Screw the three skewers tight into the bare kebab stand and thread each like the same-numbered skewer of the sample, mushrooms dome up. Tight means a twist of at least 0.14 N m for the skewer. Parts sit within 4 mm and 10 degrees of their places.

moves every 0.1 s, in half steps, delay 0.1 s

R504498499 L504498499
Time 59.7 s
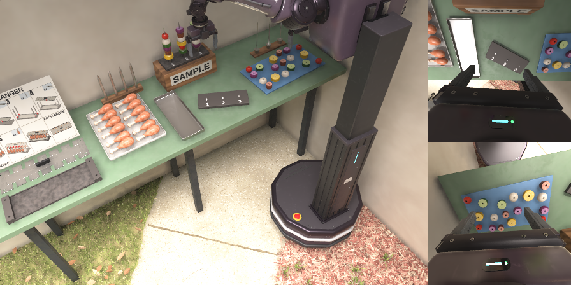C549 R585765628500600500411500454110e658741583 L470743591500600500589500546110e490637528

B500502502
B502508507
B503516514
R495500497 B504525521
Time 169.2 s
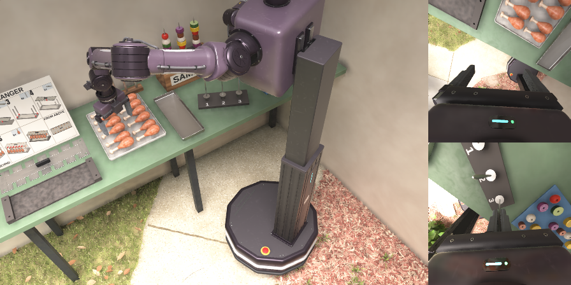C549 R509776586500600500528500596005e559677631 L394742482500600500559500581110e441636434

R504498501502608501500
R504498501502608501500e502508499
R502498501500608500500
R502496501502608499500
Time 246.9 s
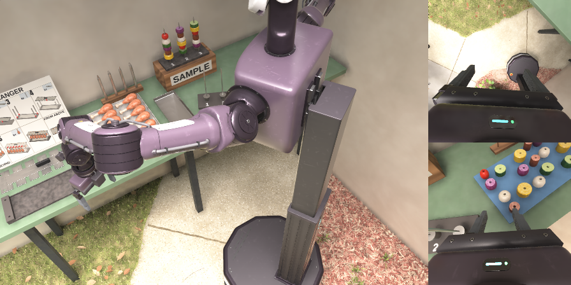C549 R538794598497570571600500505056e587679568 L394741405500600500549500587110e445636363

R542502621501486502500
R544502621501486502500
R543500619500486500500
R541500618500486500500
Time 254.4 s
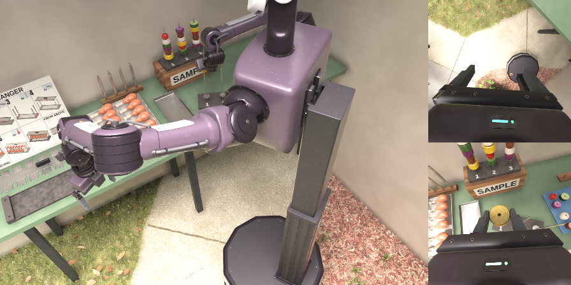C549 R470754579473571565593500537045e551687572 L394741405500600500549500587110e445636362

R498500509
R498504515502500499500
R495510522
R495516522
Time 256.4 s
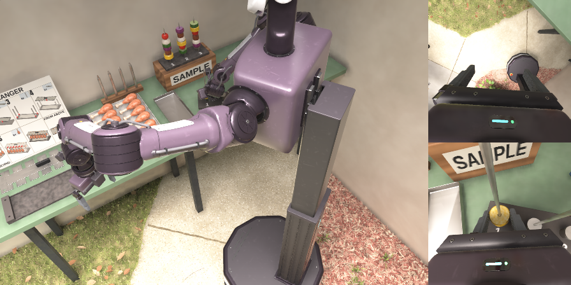C549 R468799584474570566593500537045e542696567 L394741405500600500549500587110e445636362

hold
hold
hold
R502500501
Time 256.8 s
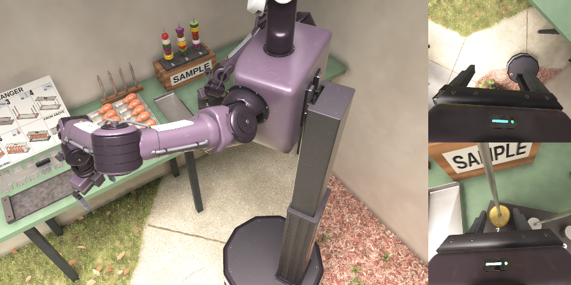C549 R468799584474571566593500537059e543696567 L394742405500600500549500587110e445636362

hold
hold
R509494485
R515488469501500498500
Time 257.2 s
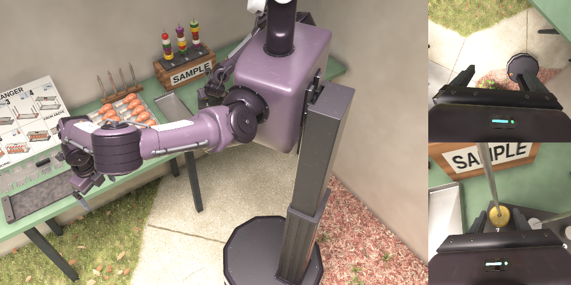C549 R468799584474571566593500537059e543696567 L394742405500600500549500587110e445636362

R529482451e509500502
R547478440500502500485e519498503
R573482454501506502500
R597488477500510500500
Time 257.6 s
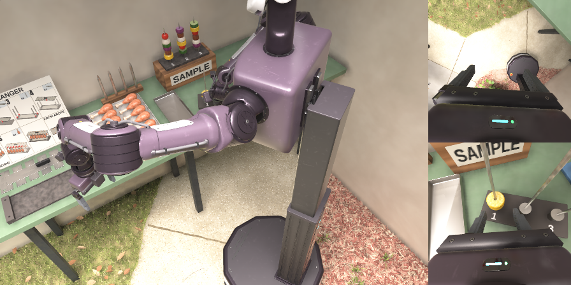C549 R476795573475571566593499536059e546696568 L394742405500600500549500587110e445636362

R617492499500514500500
R629496512500514500500
R632498515500514500500
R633498517500516500500
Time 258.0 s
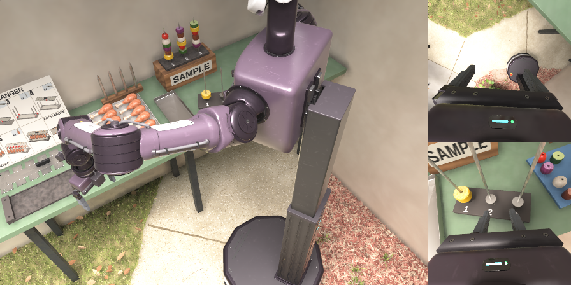C549 R503794573481571568596499527044e559689571 L394741405500600500549500587110e445636362

R626498532500516500500
R616500549500514500500e552462501
R600504569500512500500e574474491
R591508588500510500500e582482483
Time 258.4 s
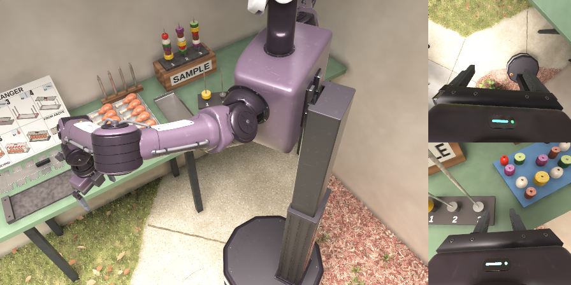C549 R529794581489571570599500516044e570678573 L394742405500600500549500587110e445636363

R582508593500508500500e569488480
R569508583502508499500e549492483
R548508560502506499500e528496489
R527506534500504500500
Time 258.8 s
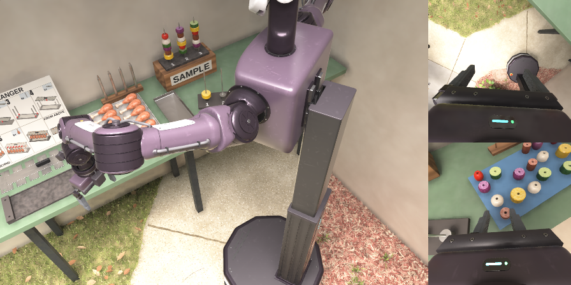C549 R545796601494570571600499509044e585675569 L394741405500600500549500587110e445636363

R512502513
R503498503
hold
hold
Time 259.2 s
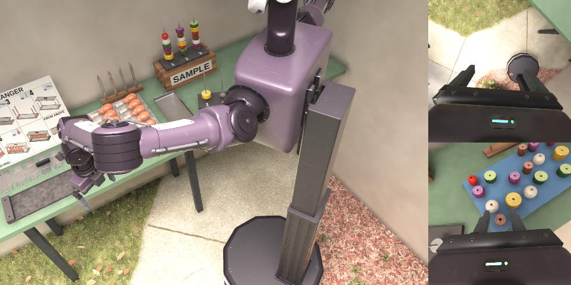C549 R547796604495571571600499508044e587675569 L394741405500600500549500587110e445636363

hold
hold
R499510498
R499524496
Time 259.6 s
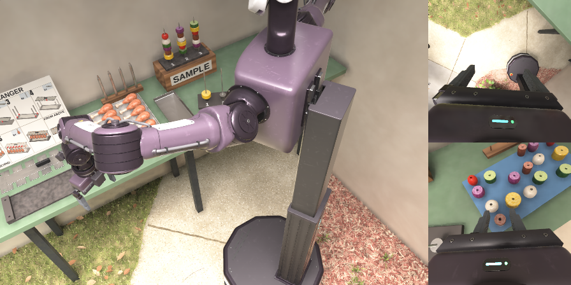C549 R547797604495571571600500508044e587675569 L394741405500600500549500587110e445636363

R501536496
R501542498
R501534498
R503520497
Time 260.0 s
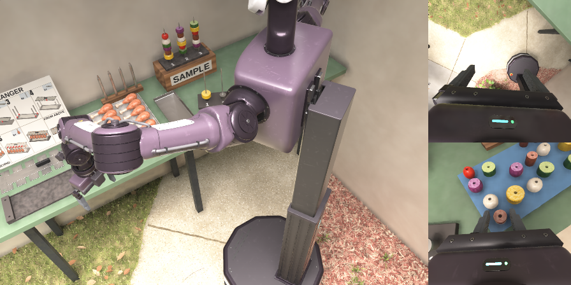C549 R547805604495571571600500508044e581681570 L394741405500600500549500587110e445636363

R503508497
hold
hold
R502498499500500500479
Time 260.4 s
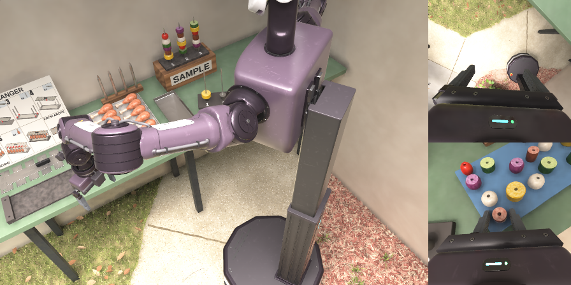C549 R547807603495571571600500508044e580683570 L394741405500600500549500587110e445636363

hold
hold
hold
hold
hold
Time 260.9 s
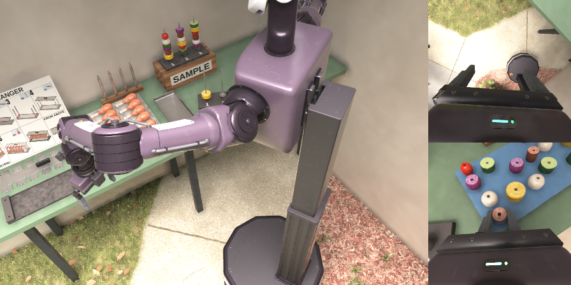C549 R547807604495571571600500508028e580683570 L394741405500600500549500587110e445636363

hold
R499500498501500502494
hold
hold
R501486498
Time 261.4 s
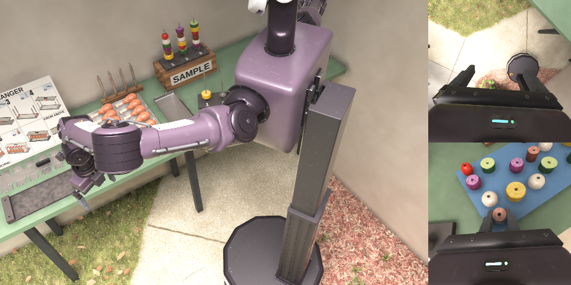C549 R547807604494570571600500508028e580683570 L394741405500600500549500587110e445636363

R501470498499498498500
R494446493
R483422484500496500500
R469406469500492500500
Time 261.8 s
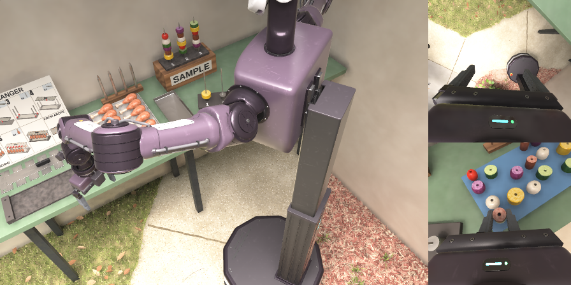C549 R546798602494571570600499509028e584678569 L394741405500600500549500587110e445636363

R456400458501488502500
R448396449501484502500
R443394447500484500500
R441396447500484500500
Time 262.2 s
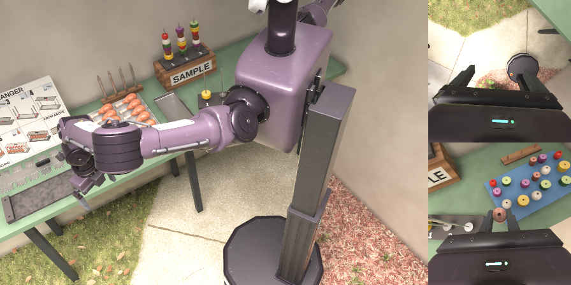C549 R536776593487571569598500519028e596667565 L394741405500600500549500587110e445636363

R439404450500486500500
R441432462500488500500
R442458474500492500500
R441470480500494500500
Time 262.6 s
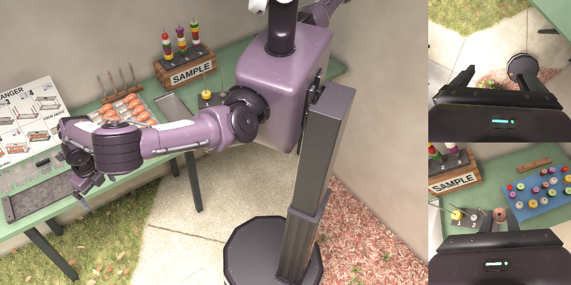C549 R522758583480571567596500529028e602662560 L394741405500600500549500587110e445636363

R435480488500494500500
R428494492500496500500
R422498493500498500500
R405500493500498500500e355532538
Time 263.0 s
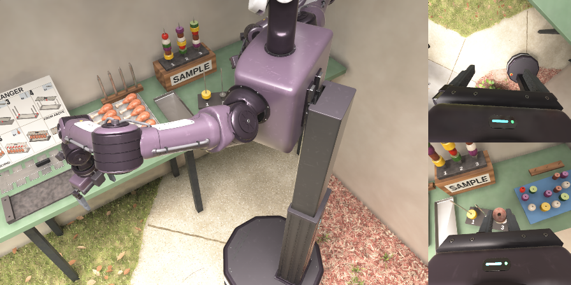C549 R506754580477571566594500533028e587669569 L394741405500600500549500587110e445636363

R386502490502496499500e344528526
R379500488502494499500
R389500487
R419500490500496500500
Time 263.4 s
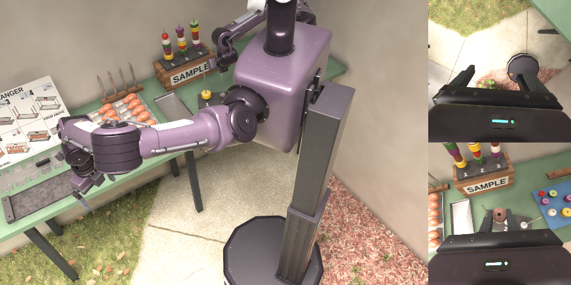C549 R481755578475571566593500536028e557675575 L393742405500600500549500587110e445636363

R449500493
R478498495
R496498499
hold
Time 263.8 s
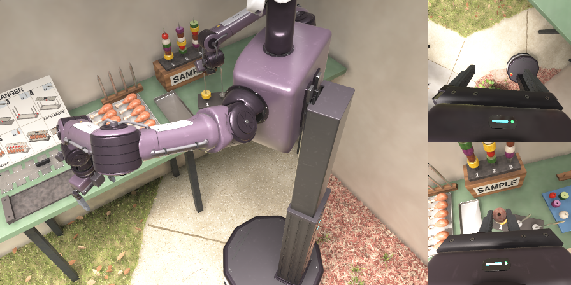C549 R470755577474571566593500537028e544677573 L394742405500600500549500587110e445636362

hold
hold
hold
R500500508
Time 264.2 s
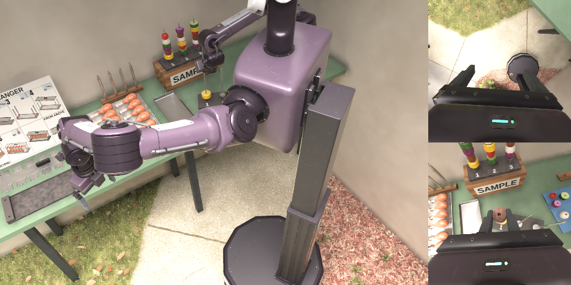C549 R470755577474571566593500537028e544677573 L394742405500600500549500587110e445636362

R499502519
R497508530
R496514532
R497522521
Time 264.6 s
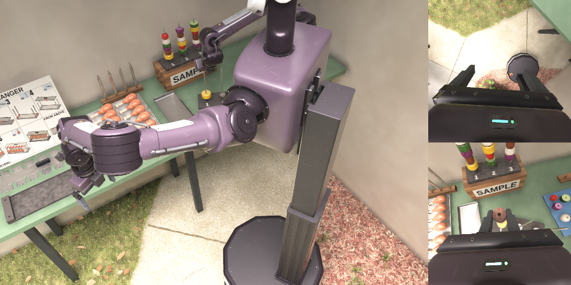C549 R469756582474571566593500537028e546677574 L394742405500600500549500587110e445636362

R500534508
R502556499
R503576497
R501590498e473522492
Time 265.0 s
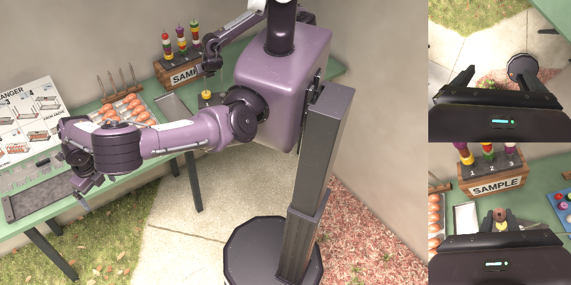C549 R468767584474571566593499537028e546679573 L394741405500600500549500587110e445636362

R504598499498498501500e466524488
R504594499e465530484
R503582497e466532482
R503556497
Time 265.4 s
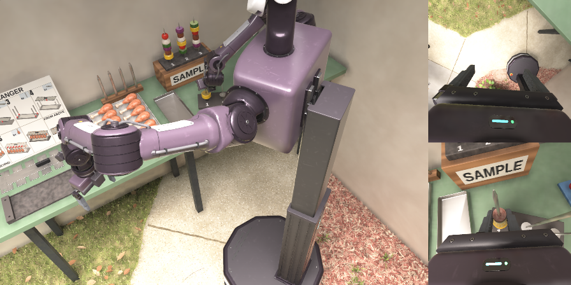C549 R468788584474571566593499537028e540685571 L394741405500600500549500587110e445636362

R503530497
hold
R504502499
hold
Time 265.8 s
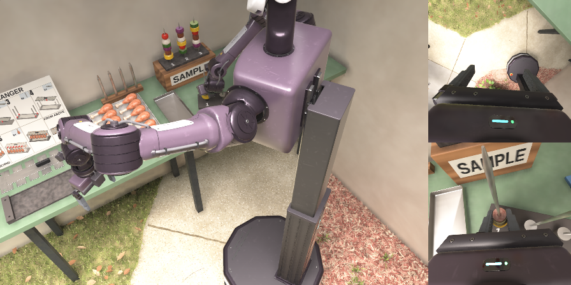C549 R468794584474571565593500538028e537688569 L394742405500600500549500587110e445636362

hold
R502500499500500500517
hold
hold
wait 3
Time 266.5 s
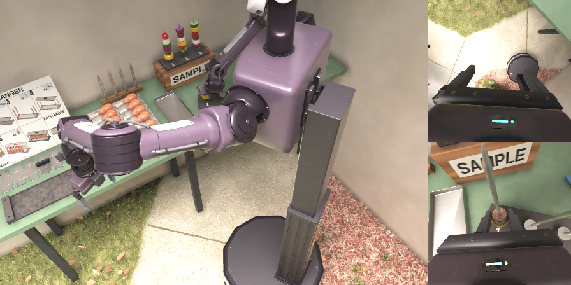C549 R468794584474571565593500538043e537688569 L394742405500600500549500587110e445636362

hold
hold
R509492485
R517488469
R531484451
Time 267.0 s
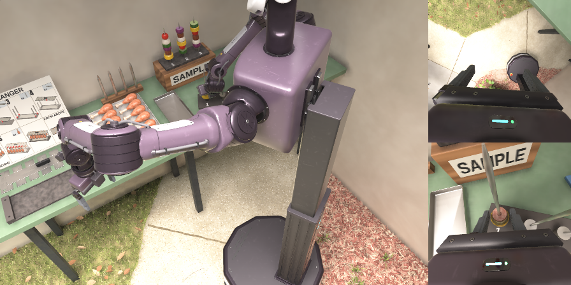C549 R469793583474571565593500538045e538688569 L394742405500600500549500587110e445636362

R549480442500502500508
R575486456500504500500
R600496478500506500500
R621504498502506501500e546466517
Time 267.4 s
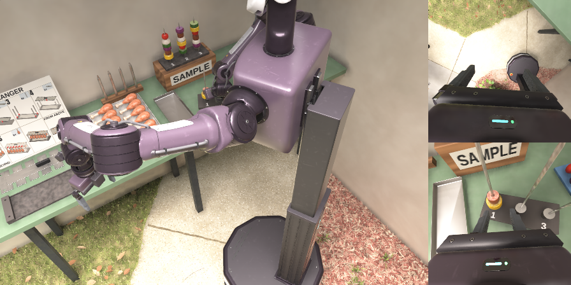C549 R479790572474571565593500537045e544688570 L394742405500600500549500587110e445636362

R626508509502506501500e534452518
R602508513500506500500
R573506510
R559506505500502500500e524484504
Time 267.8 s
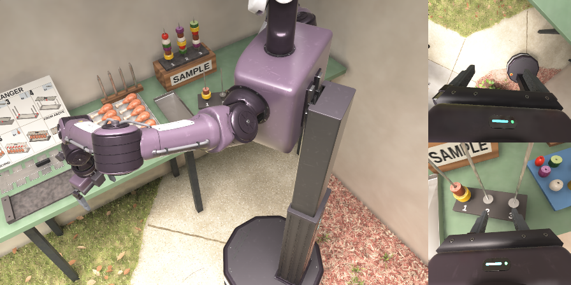C549 R504791573477571567595500532053e552680574 L394741405500600500549500587110e445636362

R556506502500504500500e556504500
R568506515e583514495
R579506542500504500500e589504492
R572506572e586492488
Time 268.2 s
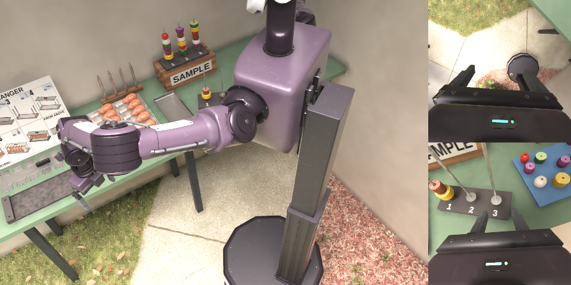C549 R517793574479571567595500530053e563679574 L393742405500600500549500587110e445636362

R542506601501502502500e578492484
R519506621e562492484
R511504629e534494489
R508504626e510498497
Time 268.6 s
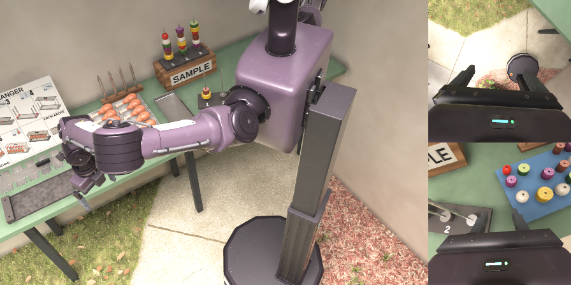C549 R528794596480571568596500528053e580677571 L394741405500600500549500587110e445636363

R507506616
R504504596500502500500
R505504561
R504502532
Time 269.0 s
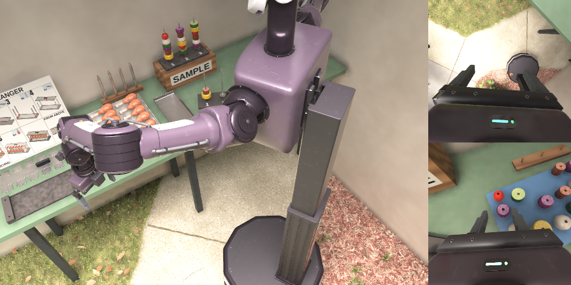C549 R529796622481571568596500527053e580677571 L394741405500600500549500587110e445636363

R503500512
hold
hold
hold
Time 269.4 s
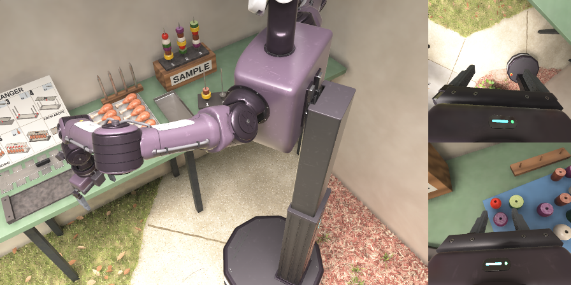C549 R529797626481571568596500527053e579678571 L394741405500600500549500587110e445636362

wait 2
R501498496
hold
R501498498
hold
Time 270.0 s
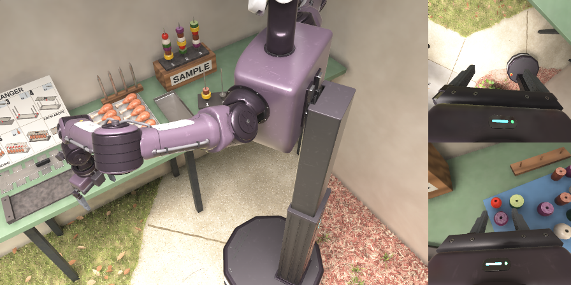C549 R529797626481571568596500527053e579678571 L394741405500600500549500587110e445636363

hold
R502510499
R502522501
R502534501
R501540502
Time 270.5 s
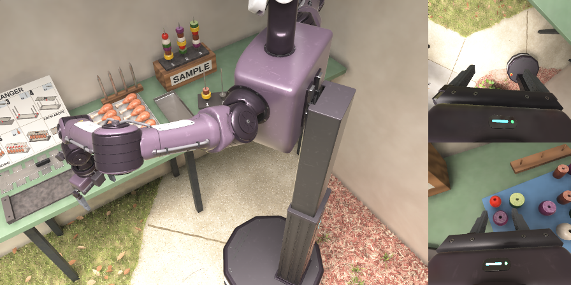C549 R529800626481571568596500527053e577680571 L394741405500600500549500587110e445636363

R500534500
R501520498
hold
hold
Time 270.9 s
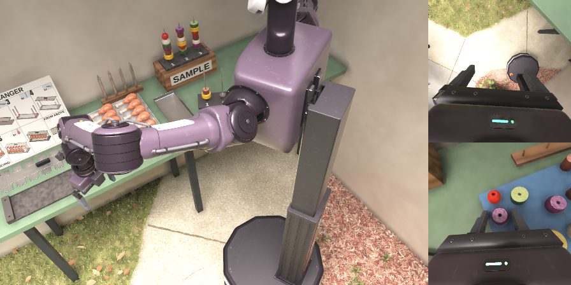C549 R529807627481571568596500527053e572685571 L394741405500600500549500587110e445636363

R501498498502500499480
hold
hold
hold
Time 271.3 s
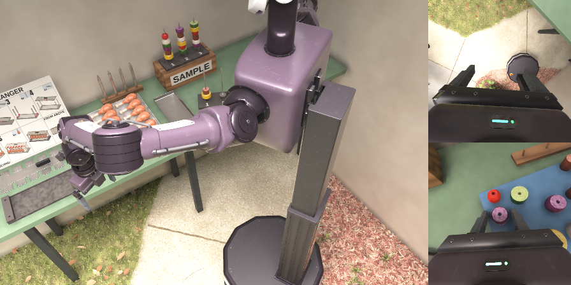C549 R529807626481570568596500527053e572685571 L394741405500600500549500587110e445636362

R502498499
hold
hold
hold
R502498499501500502493
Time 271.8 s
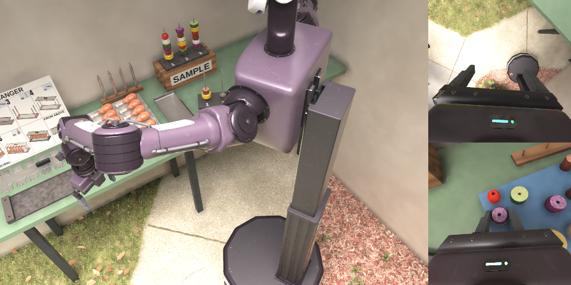C549 R529807627481570568596500527039e572685571 L394741405500600500549500587110e445636362

R502498499501500502504
R501498498
hold
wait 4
R501484498
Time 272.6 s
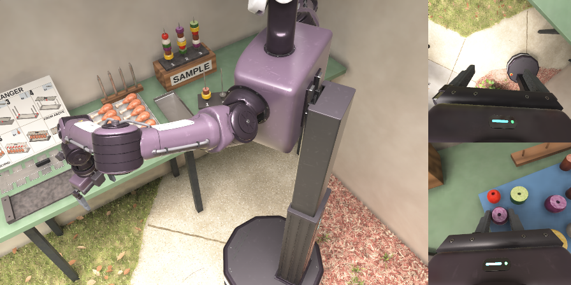C549 R529807627481570568596500527039e572685571 L394741405500600500549500587110e445636362

R501464496
R500440484499498498500
R497422464
R494410437500498500500
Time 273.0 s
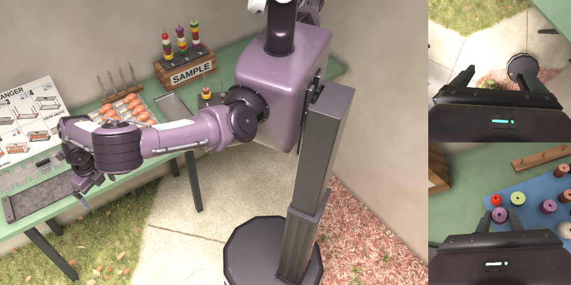C549 R529797624481571568596499528039e577680571 L394741405500600500549500587110e445636362

R489404416501496502500
R488402404500494500500
R487402400500494500500
R487404400500496500500
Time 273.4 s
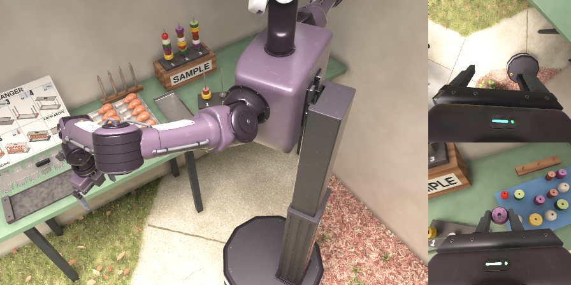C549 R526776605478571567595500531039e594668566 L394741405500600500549500587110e445636363

R483408403500496500500
R467420413500496500500e527494478
R449440429498496501500
R431466456498496501500
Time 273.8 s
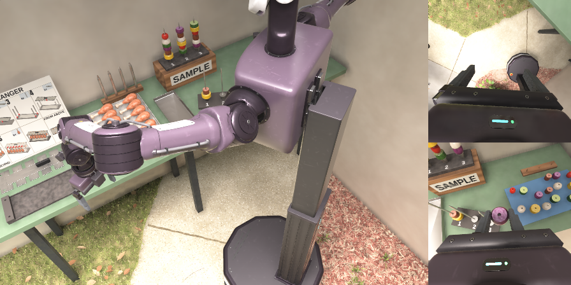C549 R520757585476571566594500534039e605663559 L394741405500600500549500587110e445636363

R423488481
R417496492502500499500
R402498496502500499500
R385498495
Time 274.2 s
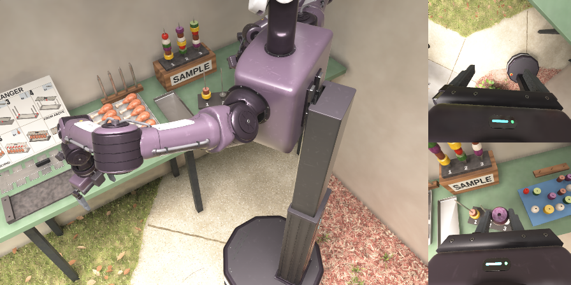C549 R502754580474571566593500536039e586669570 L394741405500600500549500587110e445636363

R380500490500500500500
R381500487
R406500489500498500500
R442500492
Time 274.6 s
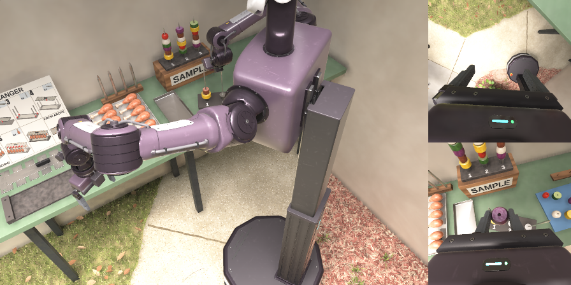C549 R475754579474571566593500537039e552674575 L393742405500600500549500587110e445636362

R472500497
hold
hold
hold
